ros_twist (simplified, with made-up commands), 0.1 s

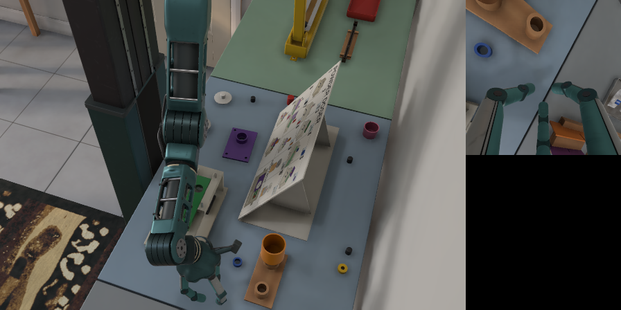R 252 -373 60, 33 -17 -93, 0 -98 18, 33, tips 0 -25 152, 22 12 153, -21 12 152. Base. Camera 452 -787 1159, -21 58 -78, 94 34 0

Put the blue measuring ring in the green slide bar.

twist: {linear: {x: 0.011, y: 0.034, z: -0.010}, angular: {x: 0.24, y: -0.11, z: -0.65}}
gripper: {position: 0.034}
thumb: {thumb_x: 0.000, thumb_y: 0.000, thumb_z: 0.000}
index: {index_x: 0.000, index_y: 0.000, index_z: 0.000}
middle: {middle_x: 0.000, middle_y: 0.000, middle_z: 0.000}
cmd_vel: {linear: {x: 0.000, y: 0.000}, angular: {z: 0.00}}
